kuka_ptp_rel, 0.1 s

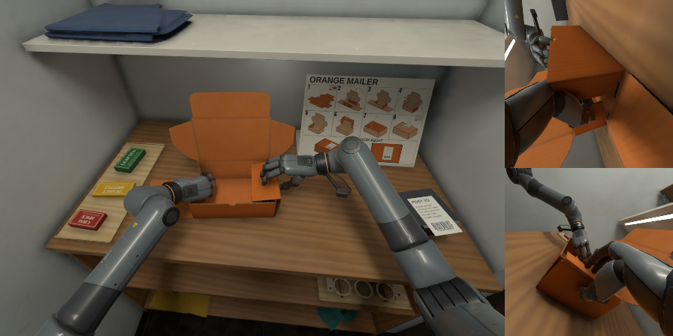R joints 24 27 -13 91 95 -73 -69, 570 -65 79, 10 54 -83, 2 84 55, 41, tips 17 20 123, 26 78 125, 6 78 124, -15 74 121. L joints 2 29 -20 112 41 -38 -81, 602 157 41, 83 6 -55, -8 100 -2, 0, tips 15 -37 124, 24 -53 125, 6 -52 124, -13 -51 121. Torso joints 641. Base. Head 0 46. Camera 128 -1 597, 70 0 -72, 0 -100 0

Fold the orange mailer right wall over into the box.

R: PTP_REL {A1 0.44, A2 0.59, A3 -1.36, A4 1.13, A5 -2.28, A6 0.45, A7 1.64}
R: GRIP(22.9)
R: SET_thumb({thumb_x -0.1, thumb_y 1.3, thumb_z 0.0})
R: SET_index({index_x -0.1, index_y -1.0, index_z 0.1})
R: SET_middle({middle_x 0.0, middle_y -1.1, middle_z 0.0})
R: SET_ring({ring_x 0.1, ring_y -1.5, ring_z 0.0})
